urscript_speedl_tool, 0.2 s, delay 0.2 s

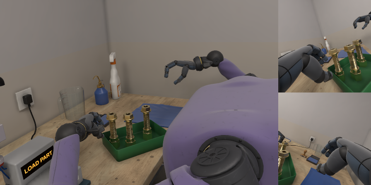R 122 316 1091, -64 75 -16, -75 -56 37, 34, tips 17 15 105, 26 65 106, 7 65 106. L -168 414 830, 35 75 56, 24 50 -83, 34, tips 17 -15 105, 26 -65 107, 7 -65 107. Camera 532, -2 32 95, 100 6 0

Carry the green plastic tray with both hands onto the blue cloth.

speedl(in_tool([0.016, -0.009, 0.071, 0.07, -0.10, -0.46]), a=5) # right
rq_move(150) # right
set_thumb([0.000, 0.000, 0.000]) # right
set_index([0.000, 0.000, 0.000]) # right
set_middle([0.000, 0.000, 0.000]) # right
speedl(in_tool([0.001, 0.012, -0.002, -0.02, -0.18, 0.64]), a=5) # left
rq_move(149) # left
set_thumb([0.000, 0.000, 0.000]) # left
set_index([0.000, 0.000, 0.000]) # left
set_middle([0.000, 0.000, 0.000]) # left
